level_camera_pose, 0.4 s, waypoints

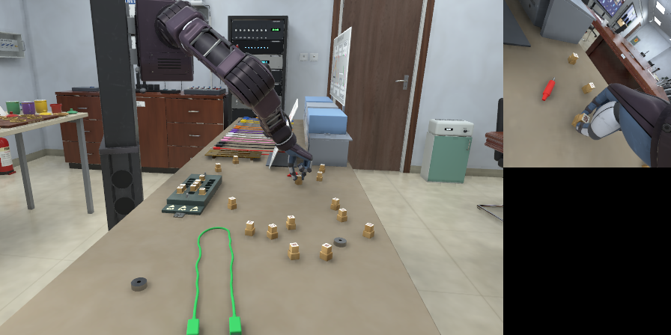R 154 335 1049, 0 100 0, 96 0 27, 5, tips 13 26 104, 13 50 106, 5 36 62, -8 34 55, -18 33 50. Base. Camera 359, 0 28 96, 100 -1 0
R539584512500600500596500527005t500500500i500500500m500500500r500500500l500500500 B500500500

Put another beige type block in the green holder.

R538583512500600500596500527000t501506499i501494498m500500497r500500497l500500498
